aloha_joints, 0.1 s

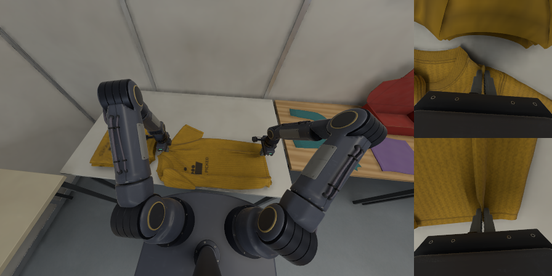R joints 24 54 10 94 -50 36 -69, 481 -298 16, 0 0 -100, 100 5 0, 4. L joints 2 53 -23 101 -4 22 -99, 448 304 17, 0 0 -100, 100 5 0, 4. Torso joints 593. Base. Head 6 56. Camera 45 7 795, 55 6 -83, 10 -100 0
[0.036, 0.931, -0.395, 1.771, -0.067, 0.383, -1.721, 0.04, 0.413, 0.945, 0.170, 1.645, -0.870, 0.631, -1.209, 0.03, 0.593, 0.000, 0.000, 0.000, 0.099, 0.979]

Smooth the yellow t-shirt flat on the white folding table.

[0.020, 0.905, -0.401, 1.782, -0.071, 0.401, -1.715, 0.05, 0.417, 0.922, 0.179, 1.652, -0.858, 0.645, -1.214, 0.00, 0.593, 0.000, 0.000, 0.000, 0.100, 0.979]
